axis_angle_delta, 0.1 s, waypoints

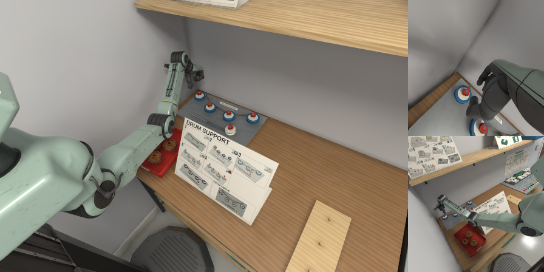R 829 333 155, 1 0 -100, 98 21 1, 21, tips 22 28 128, 22 84 131, 8 52 89, -13 49 80. Base. Camera 123 -403 855, 45 47 -76, 62 -77 -10

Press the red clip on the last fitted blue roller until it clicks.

position: -4.1 -1.9 5.2; rotation: -0.27 0.25 0.93 1.1; gripper: 2.1; thumb: 0.0 0.0 0.0; index: 0.0 0.0 0.0; middle: 0.0 0.0 0.0; ring: 0.0 0.0 0.0
base: -0.1 0.0 0.0
